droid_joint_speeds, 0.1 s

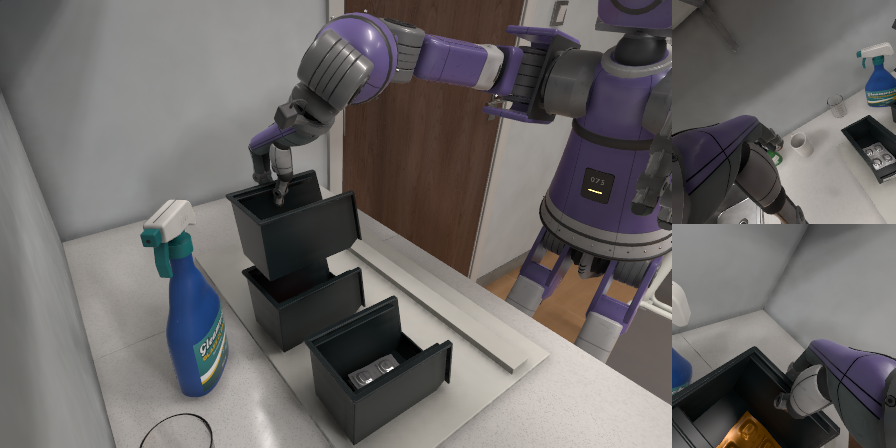R joints 125 25 -101 61 -112 107 -70, 625 -258 205, 0 0 -100, 15 -99 0, 0, tips 16 43 124, 21 55 125, 6 52 125, -12 48 121. L joints 114 37 -46 94 62 -111 42, 543 184 363, 0 0 -100, -100 0 0, 96, tips 15 12 123, 21 -106 124, 4 -106 125, -13 -107 122. Torso joints 466. Base. Camera 926 232 492, -56 -65 -51, -76 65 0

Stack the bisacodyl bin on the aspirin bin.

[-0.03, -0.11, 0.01, 0.00, 0.00, 0.01, 0.06, 1.00, 0.000, 0.000, 0.000, 0.000, 0.000, 0.000, 0.000, 0.000, 0.000, 0.000, 0.000, 0.000, -0.01, 0.01, 0.00, 0.01, 0.00, 0.01, 0.00, 0.00, 0.000, 0.000, 0.000, 0.000, 0.000, 0.000, 0.000, 0.000, 0.000, 0.000, 0.000, 0.000, 0.002, 0.000, 0.000, 0.00]
